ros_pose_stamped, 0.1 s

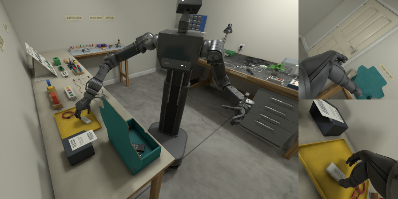R 548 -439 55, 1 -18 -98, 97 -23 5, 47, tips 12 9 105, 20 69 106, 5 69 105, -8 34 55, -18 33 50. L 345 343 193, 42 -90 11, -91 -42 4, 81, tips 13 10 103, 18 -89 104, 3 -89 105, -11 -90 102, -24 -88 86. Base. Camera 1003 146 627, -78 -28 -57, -37 93 4
right_pose: {position: {x: 0.5479, y: -0.4393, z: 0.0550}, orientation: {x: 0.784, y: 0.614, z: -0.052, w: 0.073}}
right_gripper: {position: 0.0475}
right_thumb: {thumb_x: 0.0125, thumb_y: 0.0091, thumb_z: 0.1048}
right_index: {index_x: 0.0196, index_y: 0.0691, index_z: 0.1057}
right_middle: {middle_x: 0.0053, middle_y: 0.0693, middle_z: 0.1052}
right_ring: {ring_x: -0.0082, ring_y: 0.0339, ring_z: 0.0553}
right_little: {little_x: -0.0178, little_y: 0.0327, little_z: 0.0499}
left_pose: {position: {x: 0.3450, y: 0.3435, z: 0.1931}, orientation: {x: 0.569, y: -0.349, z: 0.620, w: 0.412}}
left_gripper: {position: 0.0806}
left_thumb: {thumb_x: 0.0126, thumb_y: 0.0103, thumb_z: 0.1033}
left_index: {index_x: 0.0178, index_y: -0.0890, index_z: 0.1043}
left_middle: {middle_x: 0.0033, middle_y: -0.0895, middle_z: 0.1053}
left_ring: {ring_x: -0.0106, ring_y: -0.0901, ring_z: 0.1021}
left_little: {little_x: -0.0236, little_y: -0.0879, little_z: 0.0857}
base: {forward: 0.0000, left: 0.0000, turn_left: 0.000}

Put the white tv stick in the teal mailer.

right_pose: {position: {x: 0.5480, y: -0.4385, z: 0.0225}, orientation: {x: 0.784, y: 0.614, z: -0.051, w: 0.074}}
right_thumb: {thumb_x: 0.0125, thumb_y: 0.0084, thumb_z: 0.1048}
right_middle: {middle_x: 0.0053, middle_y: 0.0694, middle_z: 0.1052}
right_ring: {ring_x: -0.0082, ring_y: 0.0339, ring_z: 0.0550}
right_little: {little_x: -0.0180, little_y: 0.0331, little_z: 0.0494}
left_pose: {position: {x: 0.3451, y: 0.3435, z: 0.1931}, orientation: {x: 0.569, y: -0.349, z: 0.621, w: 0.412}}
base: {forward: 0.0000, left: -0.0001, turn_left: 0.000}
